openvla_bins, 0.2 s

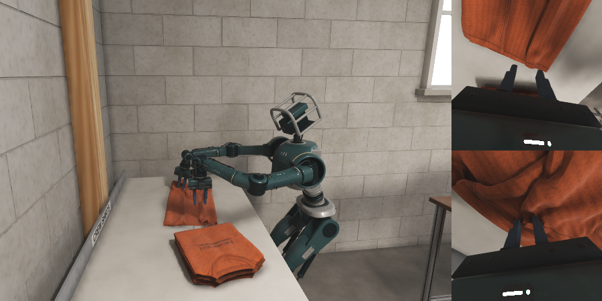R -285 230 2042, -21 95 23, 91 28 -30, 24. L -126 253 1578, -1 97 23, 96 -5 26, 40. Base. Camera 1527, 0 -97 -23

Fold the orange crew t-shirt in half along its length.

122 116 127 128 122 143 70 128 128 128 128 128 128 92 128 128 128
